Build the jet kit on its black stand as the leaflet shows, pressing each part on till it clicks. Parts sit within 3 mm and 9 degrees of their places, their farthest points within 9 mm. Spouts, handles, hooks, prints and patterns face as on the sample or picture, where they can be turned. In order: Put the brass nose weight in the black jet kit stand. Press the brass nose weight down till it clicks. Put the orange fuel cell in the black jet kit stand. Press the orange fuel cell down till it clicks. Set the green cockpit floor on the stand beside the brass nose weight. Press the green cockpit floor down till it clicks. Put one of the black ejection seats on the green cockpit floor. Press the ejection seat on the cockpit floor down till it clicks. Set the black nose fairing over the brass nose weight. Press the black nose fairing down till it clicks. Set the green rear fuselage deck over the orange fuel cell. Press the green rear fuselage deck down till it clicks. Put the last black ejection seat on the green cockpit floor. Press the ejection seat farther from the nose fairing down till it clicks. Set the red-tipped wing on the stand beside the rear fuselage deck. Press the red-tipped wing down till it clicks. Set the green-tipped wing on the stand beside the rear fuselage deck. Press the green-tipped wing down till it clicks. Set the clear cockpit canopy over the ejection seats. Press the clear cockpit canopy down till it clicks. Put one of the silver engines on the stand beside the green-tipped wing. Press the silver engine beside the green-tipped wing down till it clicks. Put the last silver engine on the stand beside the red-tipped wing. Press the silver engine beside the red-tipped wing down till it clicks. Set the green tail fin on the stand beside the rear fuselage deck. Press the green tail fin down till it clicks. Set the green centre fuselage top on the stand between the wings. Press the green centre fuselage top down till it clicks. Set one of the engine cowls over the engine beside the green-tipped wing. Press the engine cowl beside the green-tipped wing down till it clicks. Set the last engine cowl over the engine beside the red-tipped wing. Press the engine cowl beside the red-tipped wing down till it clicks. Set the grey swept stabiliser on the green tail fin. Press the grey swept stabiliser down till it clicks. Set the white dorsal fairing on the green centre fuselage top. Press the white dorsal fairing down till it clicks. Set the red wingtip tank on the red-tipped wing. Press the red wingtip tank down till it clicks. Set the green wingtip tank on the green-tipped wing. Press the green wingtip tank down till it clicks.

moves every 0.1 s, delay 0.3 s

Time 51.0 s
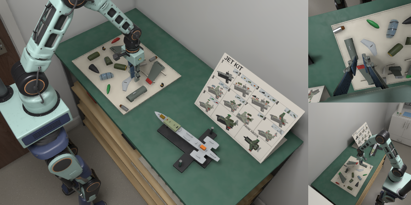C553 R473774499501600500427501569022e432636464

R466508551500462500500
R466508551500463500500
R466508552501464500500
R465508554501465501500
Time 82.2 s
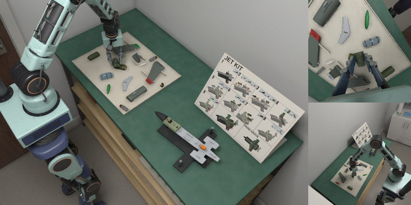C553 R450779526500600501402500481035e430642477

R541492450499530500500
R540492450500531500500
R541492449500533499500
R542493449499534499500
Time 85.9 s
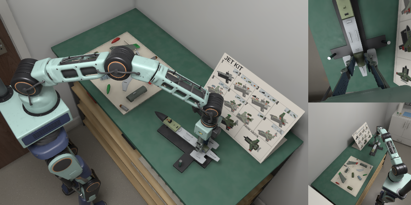C553 R550777403501600500568500573035e470679424

hold
hold
hold
R500498500
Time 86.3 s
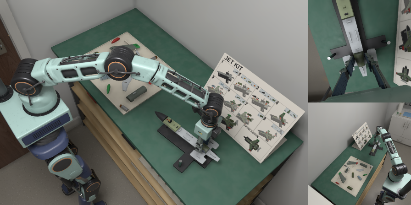C553 R550777403501600500568500573043e470679424

R500495500
R501490500
R502486499500500499500
R507482497499500496500
R510483496499500494500
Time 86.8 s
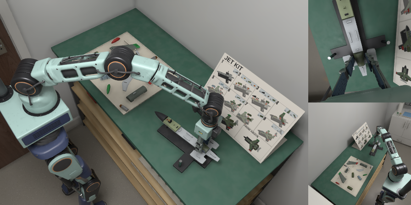C553 R550776403501600500568500573043e470678424

R508494497499500495500
R504506498500500497500
R502508500500500498500
hold
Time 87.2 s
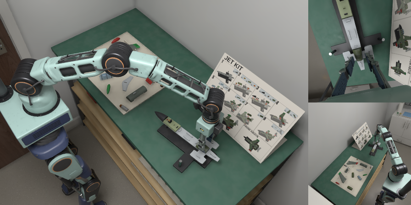C553 R553770402506600499568497573043e469674424

hold
hold
hold
hold
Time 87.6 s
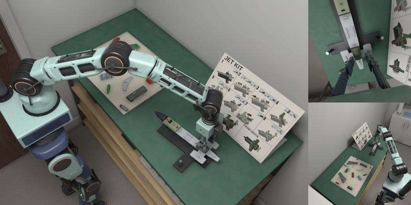C553 R554771401509600499568495573043e468673425

R500501500500500500460
R500502500500500500460
R500503500500500500460
R500503500500500500466
R500503500
R500503500
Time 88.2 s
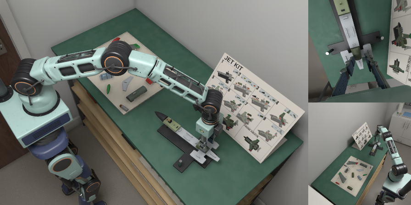C553 R554772401509600499568495573034e468673425

R500507500
R500512500
R500516500
R500523500
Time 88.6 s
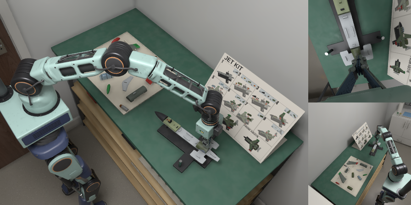C553 R554773401509600499568495573000e469674425

R500528500
R500532500
hold
R500531500
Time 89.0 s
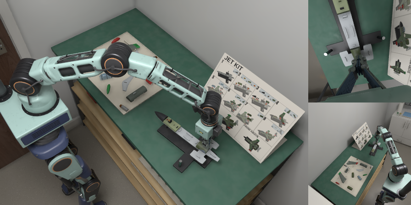C553 R554774401510600498568494573000e469675424

R504505499500500501510
R504505499500500500505
hold
hold
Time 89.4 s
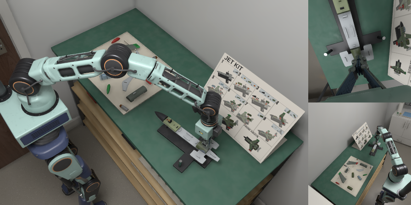C553 R554774401510600499568494573000e470676424

R502506500
R501505500
R501504500
R501503500
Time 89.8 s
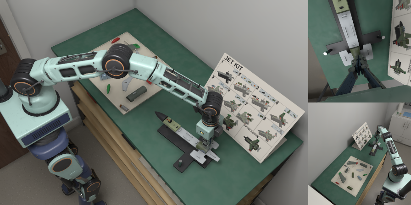C553 R555774401509600499568495573000e469676424

R500502500
hold
R500501500
R500499500
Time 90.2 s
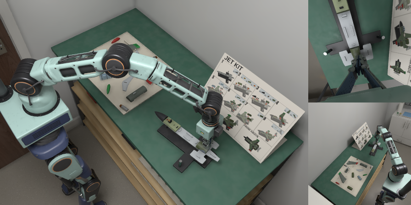C553 R555774401509600499568495573000e469675424

R499499501
R498499501500500501500
R498501501
R499503500
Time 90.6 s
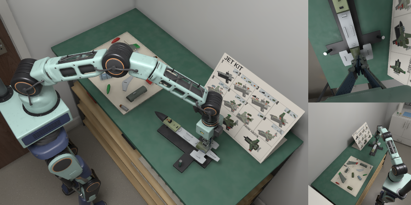C553 R555774401509600499568495573000e469675424

R499504500
R500503500
hold
hold
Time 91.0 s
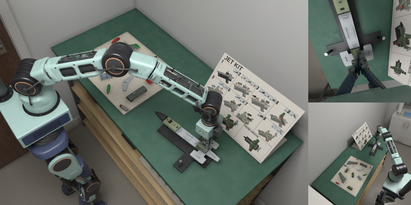C553 R554774401509600499568495573000e469675424

hold
R500500500500500500522
R499496501
R498489504500498500500
R496483510500496500500
R488486527500491500500
R481491544500485501500
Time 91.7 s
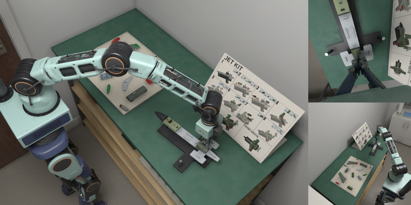C553 R554773402509600499568495573000e469674425

R477498553500480501500
R475503556500476502500
R475507555499474502500
R475509557499472502500
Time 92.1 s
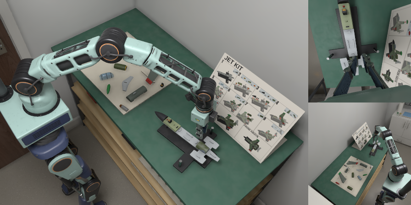C553 R548768416508600500554495584022e465664430

R475511556500471502500
R475512556500469502500
R474512556499469502500
R475512556499469502500
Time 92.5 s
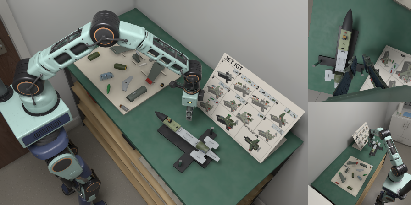C553 R536771440506600502517497599022e459656440

R475513555499471502500
R475513555499472501500
R475512556499473501500
R475512555499476501500
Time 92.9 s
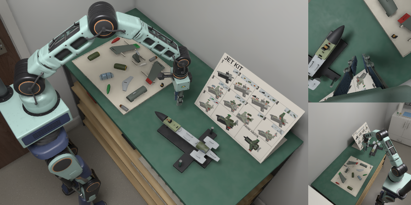C553 R526776464502600502470499595022e456654448

R478512550499481501500
R481510543500485500500
R486507531500490500500
R491504519500495500500
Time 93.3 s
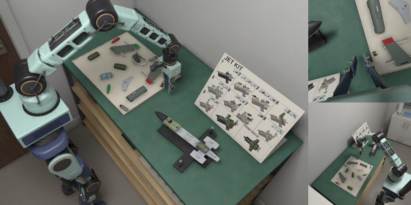C553 R515782488500600500436500577022e454655459

R496502509
hold
R500500500
hold
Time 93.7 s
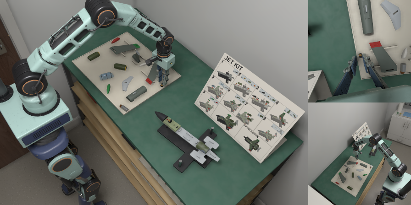C553 R509785500500600500427501568022e453658467

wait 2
R500504499500499500500
R500509500
R500514500
R501515500
R501511500
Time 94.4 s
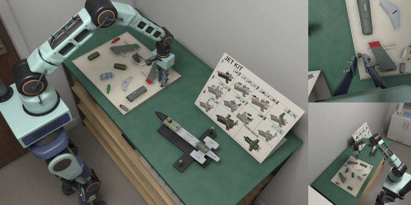C553 R509785501500600500427500568022e453658467

R500507500
hold
hold
hold
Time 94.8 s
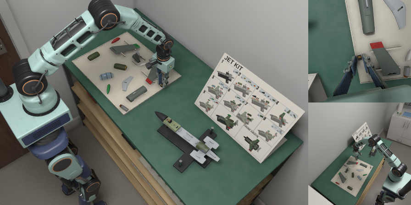C553 R509791501500600500426500568022e455662468

R500500500500500500488
hold
hold
hold
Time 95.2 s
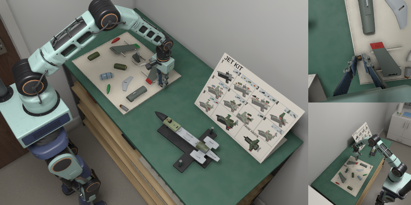C553 R509792501500600500426500568022e455662468

R500499500
R500496500
R500491499500501500500
R500484498500502500500
R502477489500508500500
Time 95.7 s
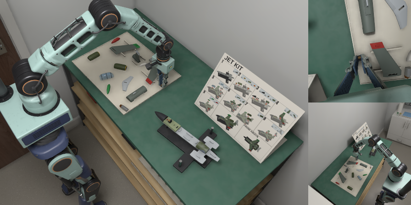C553 R509791501500600500426500568013e455662468

R505470474500516500500
R507469459500524501500
R509472449500531501500
R510477445500536500500
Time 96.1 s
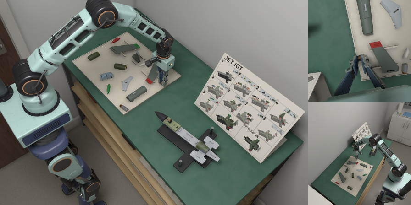C553 R510785499501600500430501572013e453657466

R509481444500538500500
R509484445500539501500
R510486446499538501500
R510488444499538500500
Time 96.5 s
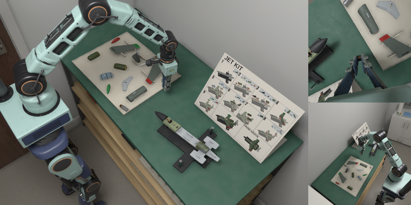C553 R513773478500600500468500595013e449648457

R510490440499538500500
R510496442500534500500
R509504447500528500500
R507511459499520500500
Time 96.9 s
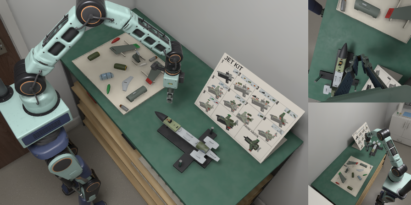C553 R517766454500600500526500597013e448644450

R504515477499512500500
R502513492500506500500
R500507498
hold
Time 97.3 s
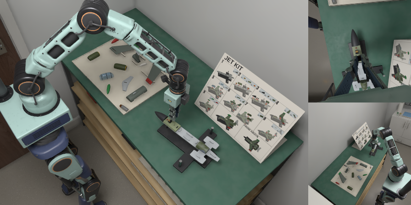C553 R521767432500600501564500577013e452646443

hold
hold
hold
R500503501
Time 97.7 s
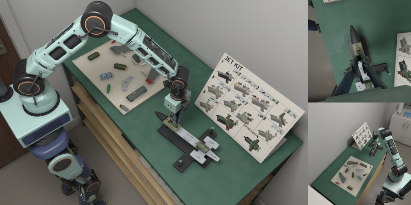C553 R521771429500600501568500573013e453648442

R500506501
R500508501
R500509500
R500507500
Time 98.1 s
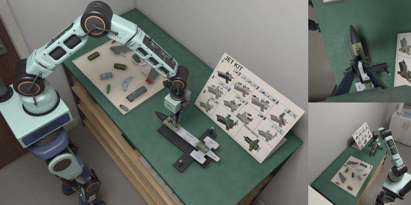C553 R521771429500600501568500573013e454648443

R500503500
R500501500
hold
hold
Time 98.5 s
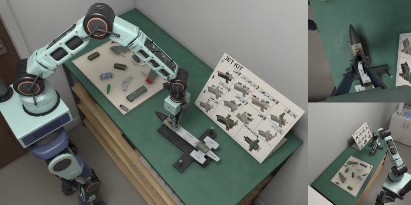C553 R521775430500600500568500573013e455650443

hold
R500500500499500500506
hold
hold
hold
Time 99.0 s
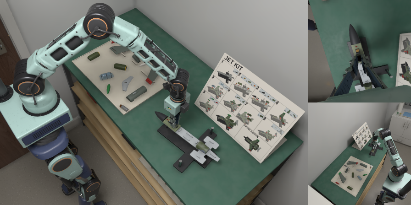C553 R521775430500600500568500573013e455650443

R500499500
R500497500
R500493500
R500489500
R500489500
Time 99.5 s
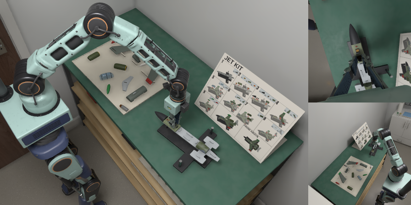C553 R521775430500600500568500573019e455650443

R501492499
R502496498
hold
hold
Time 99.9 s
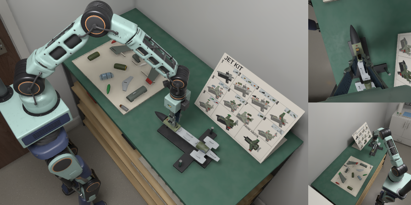C553 R521771430500600500568500573019e453648443

hold
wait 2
R500502500500500500481
R500503500
R500504500
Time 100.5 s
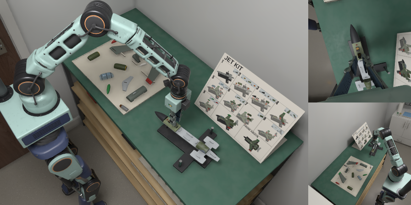C553 R522770429500600500568500573019e453648443

R500504500501501500500
R500507500
R499510501
R498512502
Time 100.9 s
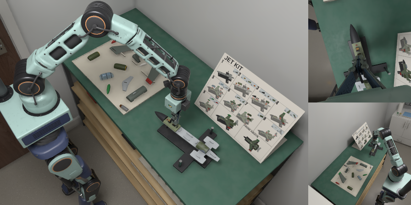C553 R522771429500600500568500573000e454649443

R497517503
R497520504
R496523504
R496524504
